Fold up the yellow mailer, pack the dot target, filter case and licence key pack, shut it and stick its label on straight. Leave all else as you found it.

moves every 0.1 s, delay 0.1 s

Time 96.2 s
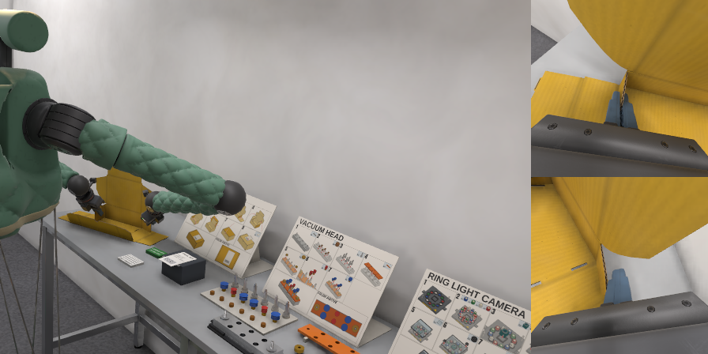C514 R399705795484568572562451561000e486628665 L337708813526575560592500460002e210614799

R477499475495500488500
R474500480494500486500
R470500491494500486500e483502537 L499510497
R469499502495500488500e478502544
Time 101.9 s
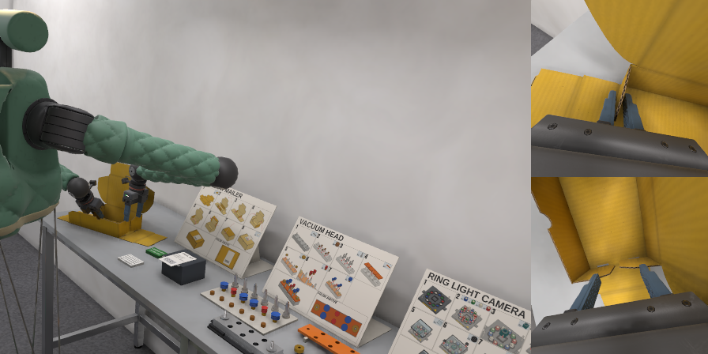C514 R380698781490599503543501590069e476615696 L337712813526576559592500460014e211615799

hold
L501492496493501497536
L504484492482503492500
L509478488477504489500e484477499
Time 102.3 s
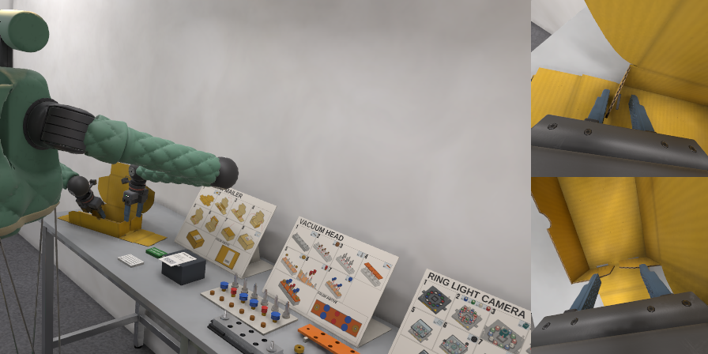C514 R380698782490599504543500590069e476615696 L337710812528580553591495459046e209614799

L516480484481503491500e497483503
L524486485488502494500e513492508
L530493491e525501511
L533497499e532505512
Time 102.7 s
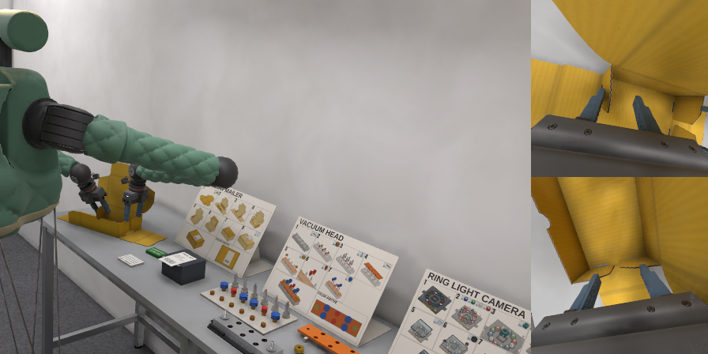C514 R380698781490599504543500590069e476615695 L344704807539586533588476459050e206607800

L534498506e534505512
L516492499496501502460e521494509
L485481480489503507460e498478504
L458473467483505510460e476465498
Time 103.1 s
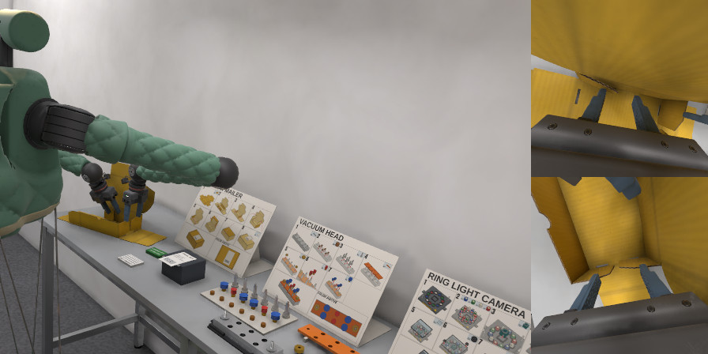C514 R380698782490599505543500590069e476615696 L353702806537589529588477460035e217607803

L446473466480505511475
L443478469480505510500
L441483469480505509500
L444494468483504507500e464488482
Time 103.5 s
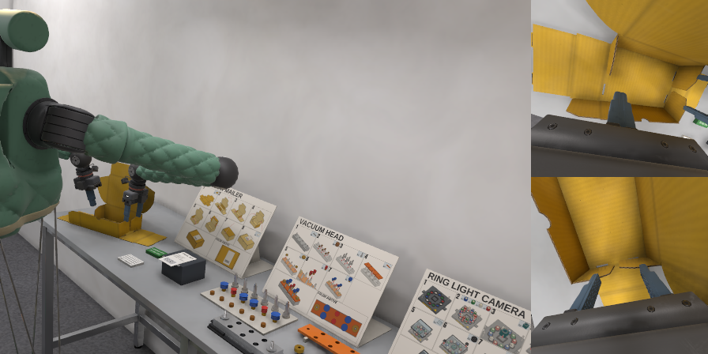C514 R380698781490599504543500590069e476615695 L331692794524597502589479459000e203594801

L453507467487503506500e472496485
L467522476492502504500e486506491
L483537491496501502500e500516498
L496537509498500501500e512515505
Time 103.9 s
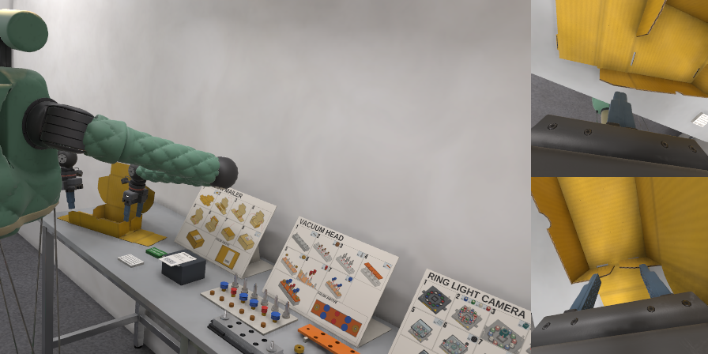C514 R380698781490599504543500590069e476615695 L314697784517598486588479459000e189592794

L506520524
L514505531
L521500531
L528499523
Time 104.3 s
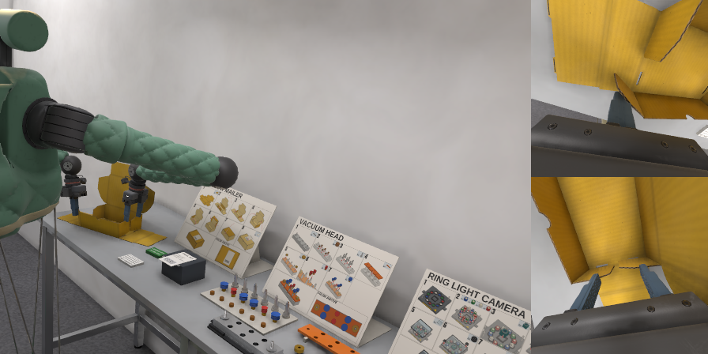C514 R380698781490599505543500590069e476615695 L317705794516597485589479459000e194595796

L533498513
L534499500e535505516
L532499487e533505514
L527498476e528505511
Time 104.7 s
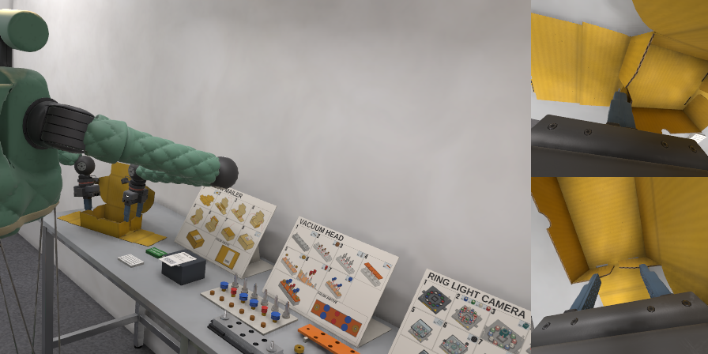C514 R380698781490599505543500590069e476615695 L330705798516597485589479459000e206597801

L521498467e522509507
L512489480501500501500e513501505
L502473509503500502500e503489503
L488463532504499502518e489478499
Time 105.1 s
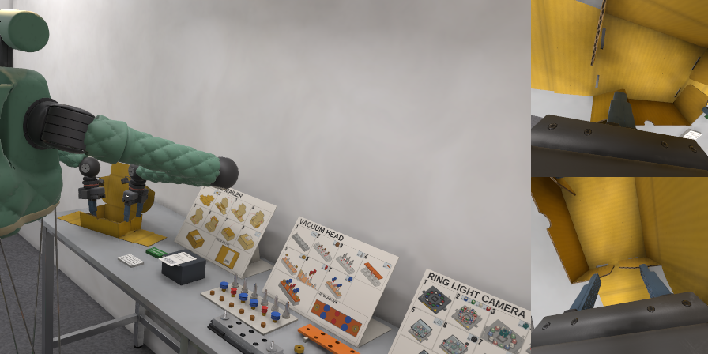C514 R380698781490599505543500590069e476615696 L337703789515598486589480459000e214598804

L473466537504499502500e479477494
L461479536504500502500e473482490
L453496536503500503500
L451509536503500502500
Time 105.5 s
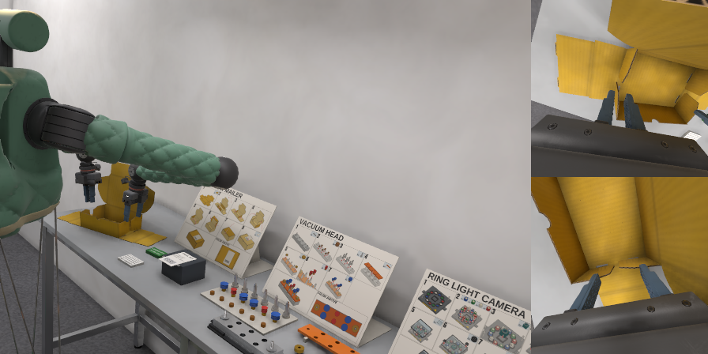C514 R380698781490599505543500590069e476615696 L326692805513599492590485458018e204589802

L453517535503500502500
L457525534e486507491
L463534532502499502500e495509496
L472531525
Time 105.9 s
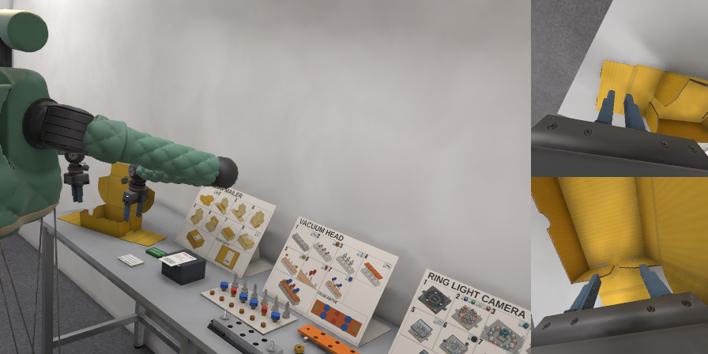C514 R380698781490599505543500590069e476615695 L307701821510599495590488458018e192589796

L488515511
hold
hold
hold
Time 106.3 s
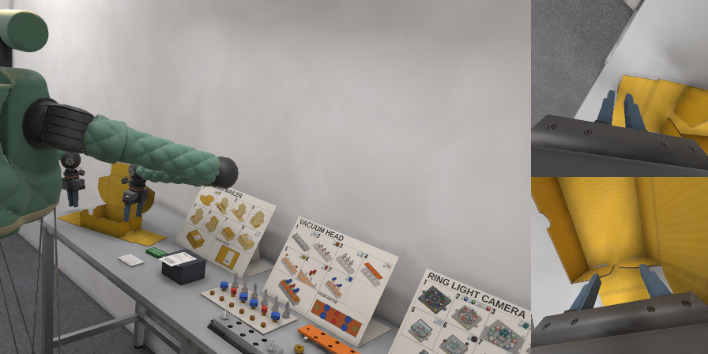C514 R380698781490599505543500590069e476615695 L302707826510599496590490458018e190592795

L500499499
hold
L502500499
hold
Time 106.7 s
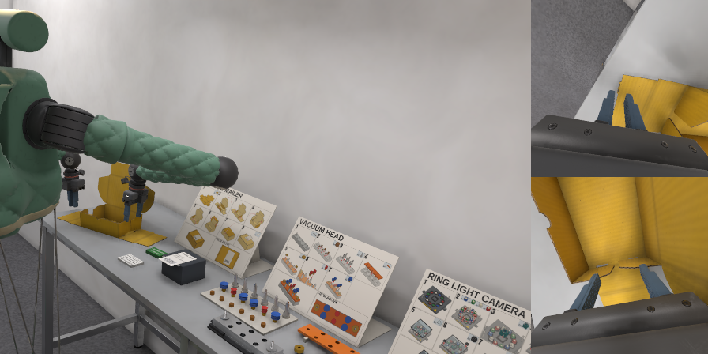C514 R380698781490599505543500590069e476615695 L302707826509599496590490459018e190592795

hold
hold
L499508496500501500500
L497517494
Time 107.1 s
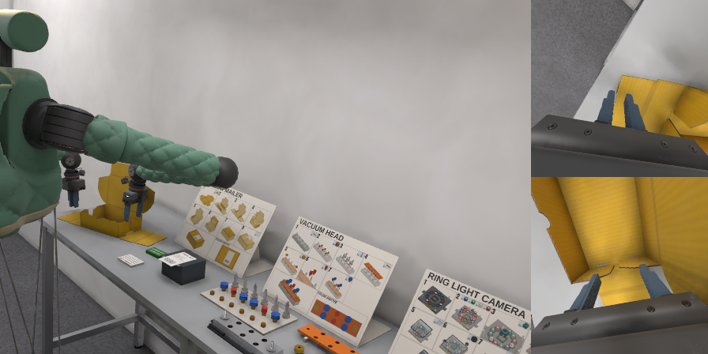C514 R380698781490599505543500590069e476615695 L302708826510599496590490458018e191592795

L498519494
L502514496
L506506496
L509501495
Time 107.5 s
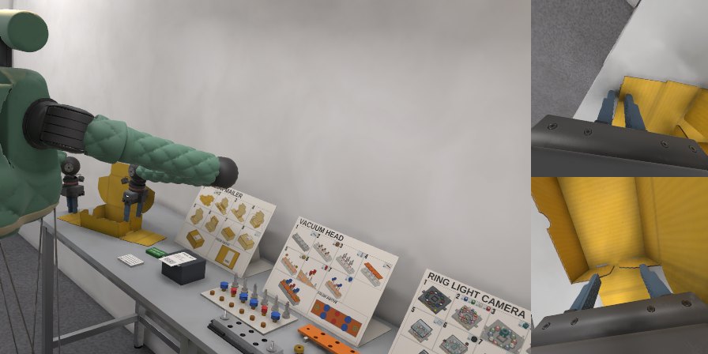C514 R380698781490599505543500590069e476615695 L302714824509599496590490458018e192595795

L509501496
L507501496
L506500497e509501505
L505499496
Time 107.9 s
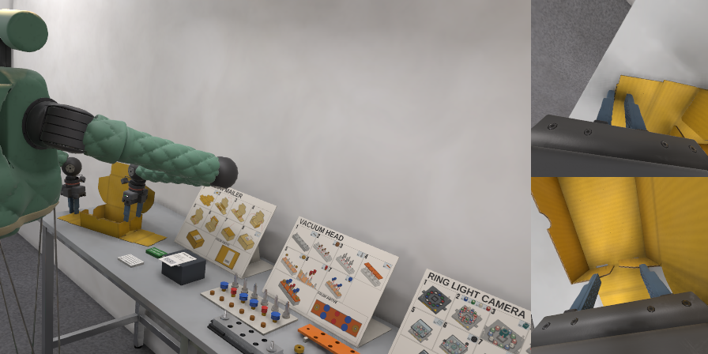C514 R380698781490599505543500590069e476615695 L303715823509600496590491458019e193596796

L505496496
L504493496
L505488497
L505484497
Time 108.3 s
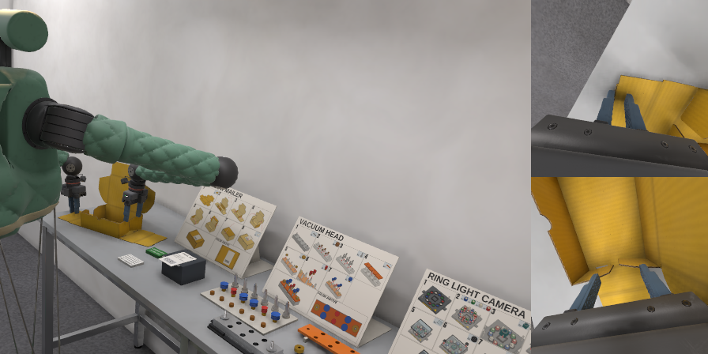C514 R380698781490599505543500590069e476615695 L304713823508600496590491458019e194595796

L508480496
L511478494
L515477492503500497500
L520477490506500496500e504494503
